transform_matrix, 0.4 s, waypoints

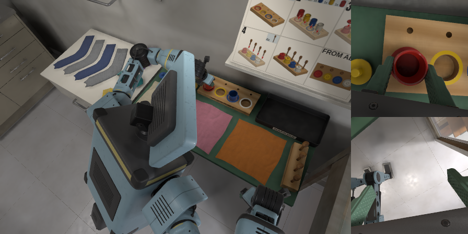R 299 -418 935, 0 0 -100, 0 -100 0, 110. L 592 188 877, 42 10 -90, 21 -98 -1, 47. Base. Camera 107 -400 1813, 19 48 -85, 80 -58 -15
right matrix: 1.000 -0.001 0.001 0.299 -0.001 -1.000 0.000 -0.418 0.001 0.000 -1.000 0.935; gripper: 0.110
left matrix: 0.883 0.209 0.419 0.592 0.185 -0.978 0.098 0.188 0.430 -0.009 -0.903 0.877; gripper: 0.047
base: 0.000 0.000 0.000

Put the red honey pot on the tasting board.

left matrix: 0.884 0.209 0.419 0.592 0.185 -0.978 0.098 0.189 0.430 -0.009 -0.903 0.874; gripper: 0.042
